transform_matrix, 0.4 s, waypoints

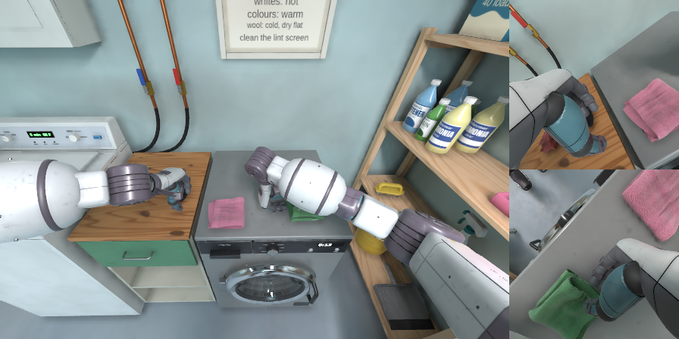R 684 -128 902, 24 -78 -58, -1 59 -81, 27, tips 21 34 153, 30 82 154, 6 82 155. L 618 250 1003, 13 -1 -99, -99 5 -13, 50, tips 21 -23 153, 30 -94 155, 6 -93 154. Base. Head 0 40. Camera 160 0 1517, 76 0 -64, 0 -100 0
right matrix: -0.972 -0.010 0.236 0.684 -0.196 0.590 -0.783 -0.128 -0.131 -0.807 -0.576 0.902; gripper: 0.027; thumb: 0.021 0.034 0.153; index: 0.030 0.082 0.154; middle: 0.006 0.082 0.155
left matrix: -0.050 -0.990 0.135 0.618 -0.999 0.049 -0.005 0.250 -0.001 -0.135 -0.991 1.003; gripper: 0.050; thumb: 0.021 -0.023 0.153; index: 0.030 -0.094 0.155; middle: 0.006 -0.093 0.154
base: 0.000 0.000 0.000
head: 0.000 0.700

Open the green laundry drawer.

right matrix: -0.978 0.075 0.193 0.684 -0.031 0.869 -0.495 -0.109 -0.205 -0.490 -0.847 0.952; thumb: 0.021 0.035 0.153; middle: 0.006 0.081 0.155
left matrix: -0.018 -0.937 0.348 0.542 -1.000 0.017 -0.006 0.368 0.000 -0.348 -0.937 0.981; middle: 0.006 -0.094 0.154
